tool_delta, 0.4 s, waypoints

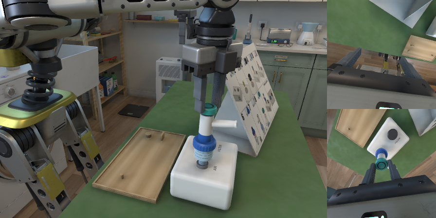R 93 195 436, 0 100 0, 84 0 54, 35. L 84 133 887, 0 100 0, -31 0 -95, 110. Camera 1251, 0 43 90, 100 -1 0

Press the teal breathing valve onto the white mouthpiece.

R501500510500500500489 L500500500
